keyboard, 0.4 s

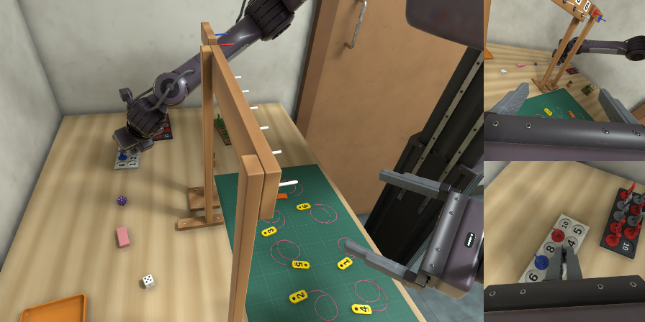R -271 508 659, -41 76 50, 72 -6 69, 6. L 199 302 268, -77 16 62, 52 -40 75, 110. Base. Camera 540, 4 64 77, 100 -6 0

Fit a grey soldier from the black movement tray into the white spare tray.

R> d1 z8
